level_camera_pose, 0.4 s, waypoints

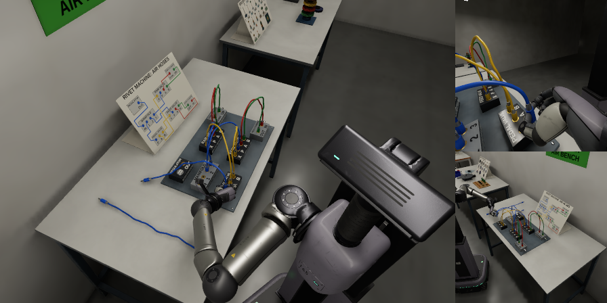R 32 1007 694, -7 59 81, 99 -5 12, 2, tips 15 29 89, 15 49 91, 6 38 53, -8 37 47. Base. Camera 1118, 3 76 65, 100 -4 0
R508752424493559581599495512002t500500500i500500500m500500500r500500500 B500500500

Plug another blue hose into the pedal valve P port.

R511755425482555582598500521000t501511495i503488492
